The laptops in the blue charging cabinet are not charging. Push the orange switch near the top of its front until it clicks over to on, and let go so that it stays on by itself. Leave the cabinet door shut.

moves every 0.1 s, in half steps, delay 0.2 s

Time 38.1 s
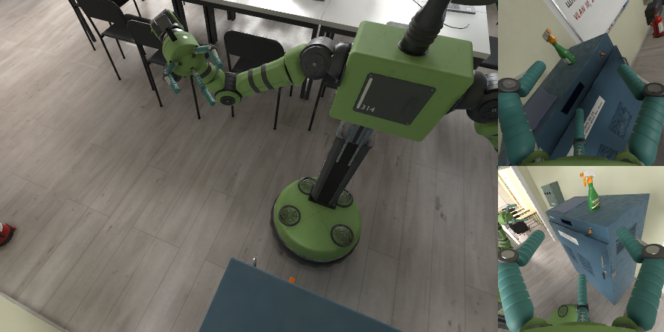C558 R478598360547507412416472453102e483655423 L620603301407507464466517592102e698663336

hold
R507510491502502500500
R521526477506506503500
R539548453509512505500
R555568433513518510460
R565578418515522512460
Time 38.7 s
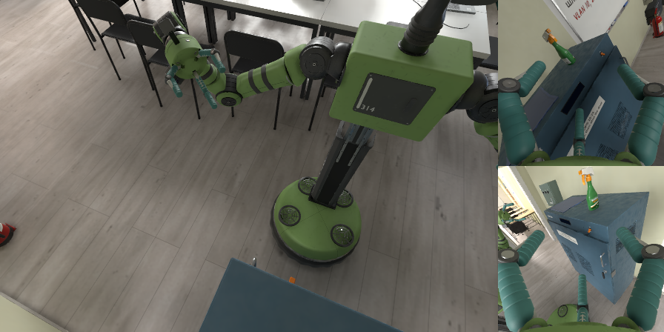C558 R481601357544510411415472455102e485657423 L620603301407507464466517592102e698663336

R568582412515522512460
R569582408517522512460
R567582408517522510460
R567580404517522510460
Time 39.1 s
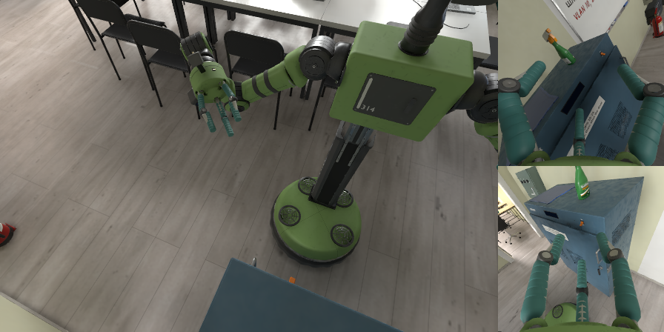C558 R492615343531521407412470463042e490665423 L620603301407507464466517592102e698663336

R566578402517524512481e500504484
R566574400517524512500
R566572400517524512500
R564572398515522512500e493496420
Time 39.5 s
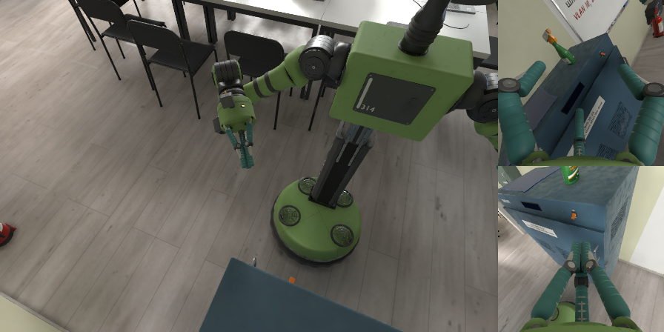C558 R503628326517532407410467472002e491666421 L620603301407507464466517592102e698663336

R560570395515522512500e506508392
R559568393515522512500
R559564391517524512500
R559560391517524512500
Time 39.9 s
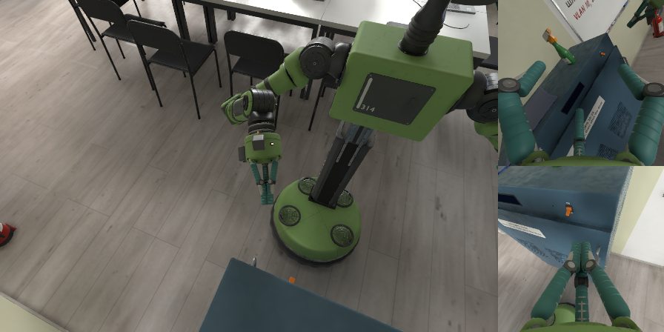C558 R512638311505539408409464480002e490666411 L620603301407507464466517592102e698663336

R556554397517522512500
R548546410515520510500
R538538426511516508500e543494417
R523526451507510505500e523488449
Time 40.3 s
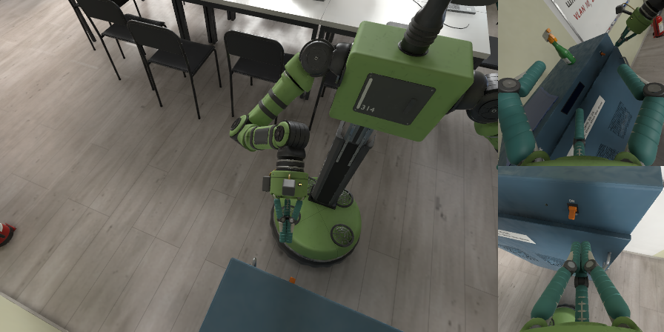C558 R523649292489548413410459489002e501669384 L620603301407507464466517592102e698663336

R510514473e507488475
R501506490502502502500
hold
R500500500
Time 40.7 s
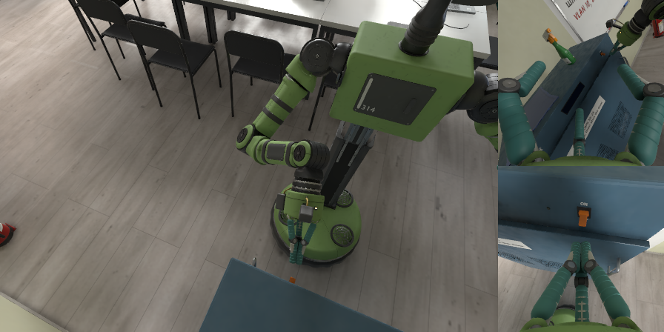C558 R526652285484550415410457491002e503668378 L620603301407507464466517592102e698663336

hold
R500502498
R498516488e492494503
R493528475e485488504
R489530462e486484498
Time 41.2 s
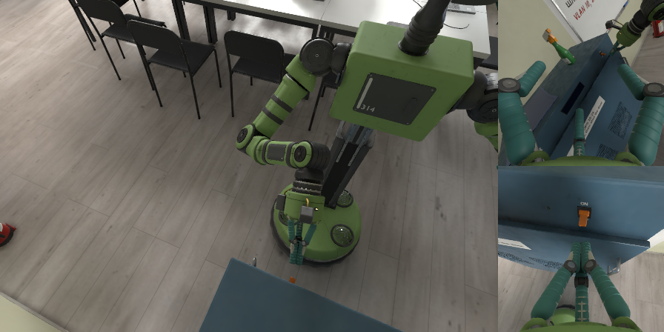C558 R526653285484550415410457492002e503668378 L620603301407507464466517592102e698663336

R488524456e493486489
R489512458
R490500466
R494490481
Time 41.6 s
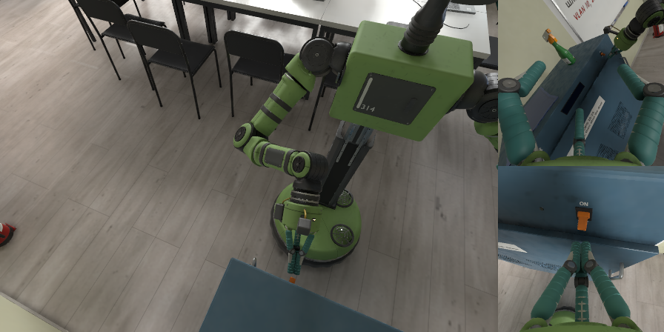C558 R525657280483551415410457492002e502666377 L620603301407507464466517592102e698663336

R497482494
R500476502
R501474506
R501470504
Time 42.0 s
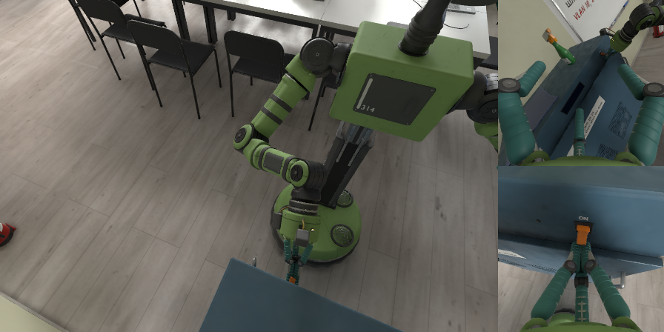C558 R524656276484551415410457491002e502664374 L620603301407507464466517592102e698663336

R500470502
R500480500
hold
hold
